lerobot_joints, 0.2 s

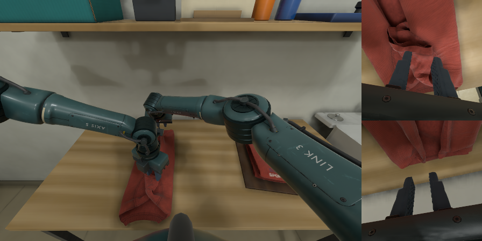R joints 90 -14 -112 43 -102 59 -114, 633 94 892, 50 1 -86, 0 100 1, 23. L joints 102 28 -120 113 -89 64 52, 386 98 865, 0 0 -100, -49 -87 0, 31. Torso joints 379. Base. Head 0 38. Camera 116 0 1320, 79 0 -62, 0 -100 0
{"right_j1.pos": 89.7, "right_j2.pos": -14.0, "right_j3.pos": -112.2, "right_j4.pos": 43.2, "right_j5.pos": -101.9, "right_j6.pos": 59.1, "right_j7.pos": -113.7, "right_grip.pos": 21, "left_j1.pos": 102.2, "left_j2.pos": 28.4, "left_j3.pos": -119.6, "left_j4.pos": 113.0, "left_j5.pos": -89.0, "left_j6.pos": 64.3, "left_j7.pos": 52.0, "left_grip.pos": 28, "t1.pos": 379.1, "forward.pos": 0.0, "left.pos": 0.0, "turn_left.pos": 0.0, "pan.pos": 0.1, "tilt.pos": 38.0}

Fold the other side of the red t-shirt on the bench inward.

{"right_j1.pos": 89.6, "right_j2.pos": -14.0, "right_j3.pos": -112.2, "right_j4.pos": 43.1, "right_j5.pos": -101.9, "right_j6.pos": 59.1, "right_j7.pos": -113.7, "right_grip.pos": 21, "left_j1.pos": 101.4, "left_j2.pos": 27.7, "left_j3.pos": -119.9, "left_j4.pos": 112.7, "left_j5.pos": -89.8, "left_j6.pos": 63.9, "left_j7.pos": 52.7, "left_grip.pos": 31, "t1.pos": 379.1, "forward.pos": 0.0, "left.pos": 0.0, "turn_left.pos": 0.0, "pan.pos": 0.1, "tilt.pos": 37.9}
